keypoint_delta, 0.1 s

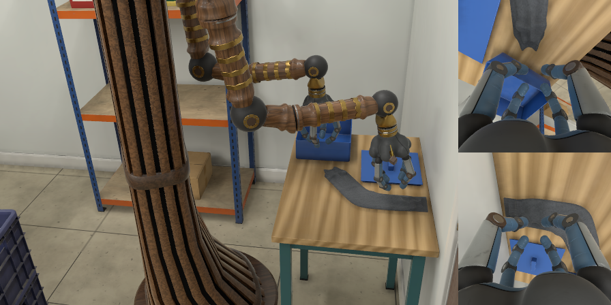R 476 970 1426, 19 98 -4, -58 14 80, 44, tips 0 -32 179, 33 0 179, 0 32 179, -33 0 179. L 269 936 1677, 7 100 2, -41 5 -91, 45, tips 0 32 179, 32 0 179, 0 -32 179, -32 0 179. Base. Camera 1054, -3 50 86, 100 7 0

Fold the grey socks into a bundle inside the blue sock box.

R484501508487505507490499499t500499500i500500500m500500500r500500500 L471492544505501499509497507t500500500i500500500m500500500r500500500 B500500500
